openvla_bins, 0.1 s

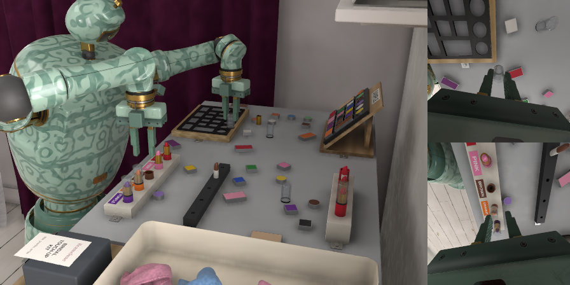R -170 20 1139, 1 92 39, 98 7 -18, 29. L 54 -83 1465, 2 92 39, 86 19 -47, 23. Base. Camera 590, 0 -92 -39

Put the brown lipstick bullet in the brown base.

146 126 134 128 123 126 67 112 128 120 128 128 128 1 128 128 128
